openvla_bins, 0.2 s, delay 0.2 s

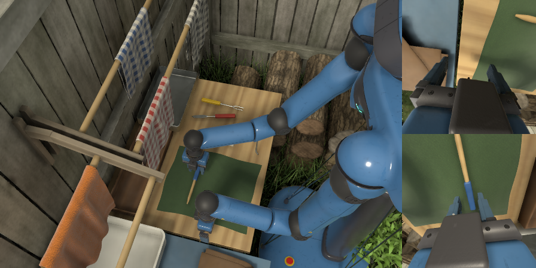R -16 141 1533, 4 53 85, -96 -23 19, 40. L 28 334 1374, 5 53 85, 28 -82 50, 94. Base. Camera 1423, -5 -53 -85

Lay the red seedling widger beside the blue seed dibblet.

130 123 131 128 132 134 110 128 128 128 128 128 128 255 128 128 128
